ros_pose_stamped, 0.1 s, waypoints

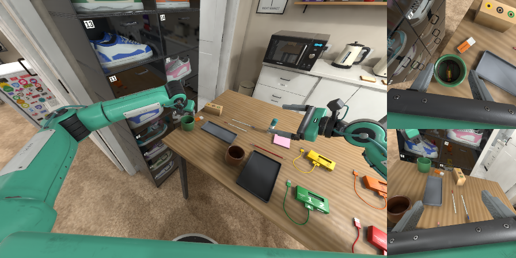R 555 -317 1093, 67 66 -35, 74 -52 44, 110. L 702 70 996, 51 -13 -85, -26 -97 0, 65. Camera 137 3 1427, 72 4 -70, 5 -100 0
right_pose: {position: {x: 0.5547, y: -0.3174, z: 1.0927}, orientation: {x: -0.661, y: -0.485, z: -0.566, w: 0.085}}
right_gripper: {position: 0.1100}
left_pose: {position: {x: 0.7018, y: 0.0698, z: 0.9958}, orientation: {x: 0.954, y: -0.125, z: 0.272, w: 0.034}}
left_gripper: {position: 0.0654}

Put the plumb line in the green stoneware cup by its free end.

right_pose: {position: {x: 0.5549, y: -0.3173, z: 1.0925}, orientation: {x: -0.661, y: -0.485, z: -0.566, w: 0.084}}
left_pose: {position: {x: 0.6927, y: 0.0725, z: 1.0329}, orientation: {x: 0.953, y: -0.126, z: 0.273, w: 0.032}}
left_gripper: {position: 0.0950}
